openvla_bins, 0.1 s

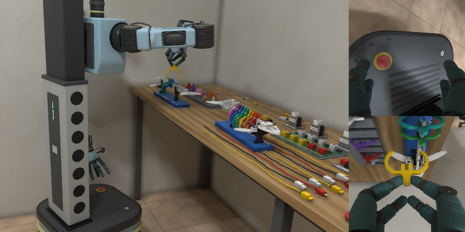R -5 -284 1788, -27 63 73, -92 7 -39, 9, tips 18 -13 131, 19 13 131, -19 9 129, -19 -7 129. L -398 316 1833, 44 90 2, 58 -26 -77, 112, tips 19 66 131, 19 -66 131, -19 -66 131, -19 66 131. Base. Camera 1173, 5 -96 -27

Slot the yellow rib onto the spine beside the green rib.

125 138 130 128 127 128 0 128 128 128 128 128 128 128 128 128 128 128 128 128 128 128 128 128 128 255 128 128 128 128 128 128 128 128 128 128 128 128 128 128 128
